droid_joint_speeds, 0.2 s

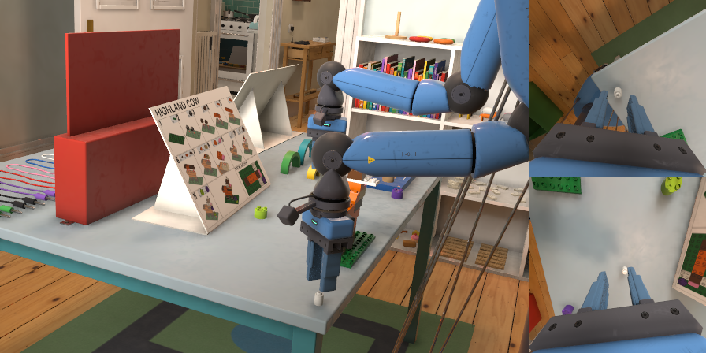R joints 2 5 90 1 -96 71, 468 -224 111, -1 1 -100, 95 30 0, 36. L joints 17 -24 107 0 -83 -144, 266 272 50, 0 0 -100, 79 -61 0, 36. Torso joints 773. Base. Camera -66 1207 520, 42 -86 -29, -89 -46 7

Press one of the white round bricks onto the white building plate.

[0.23, 0.29, -0.92, -0.02, 0.63, -0.51, 0.62, 0.01, -0.01, 0.00, 0.00, 0.00, -0.01, 0.62, 0.000, 0.000, 0.000, 0.00]
